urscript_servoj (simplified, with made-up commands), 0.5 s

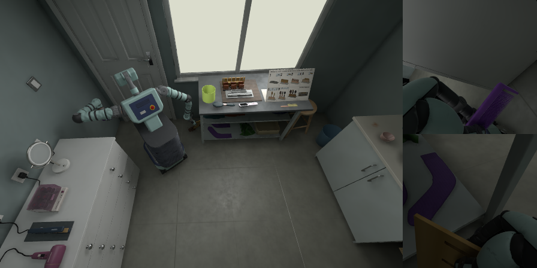R joints 1 53 -55 72 28 -49 -92, 50 -525 228, 29 -51 -81, -92 7 -38, 0, tips 12 33 105, 17 45 105, 3 46 105. L joints 67 100 -50 124 148 -117 -124, 412 350 634, 6 -24 -97, 91 -38 15, 0, tips 13 -31 104, 18 -41 105, 3 -43 106. Torso joints 9. Base. Camera -1147 208 1996, 47 -32 -82, -61 -80 -4
right: servoj([0.0228, 0.9298, -0.9648, 1.2537, 0.4918, -0.8516, -1.6030])
right: rq_move(255)
right: set_thumb([0.012, 0.033, 0.105])
right: set_index([0.017, 0.045, 0.105])
right: set_middle([0.003, 0.046, 0.105])
left: servoj([1.1750, 1.7512, -0.8784, 2.1727, 2.5788, -2.0349, -2.1668])
left: rq_move(255)
left: set_thumb([0.013, -0.031, 0.104])
left: set_index([0.018, -0.041, 0.105])
left: set_middle([0.003, -0.043, 0.106])
set_torso([0.009])
set_base([0.000, 0.000, 0.0000])

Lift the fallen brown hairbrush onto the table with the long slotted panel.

right: servoj([0.0225, 0.9264, -0.9634, 1.2592, 0.4892, -0.8609, -1.5961])
right: set_thumb([0.013, 0.052, 0.097])
right: set_index([0.017, 0.035, 0.101])
right: set_middle([0.003, 0.040, 0.103])
left: set_thumb([0.014, -0.044, 0.100])
left: set_index([0.017, -0.036, 0.104])
left: set_middle([0.004, -0.039, 0.104])
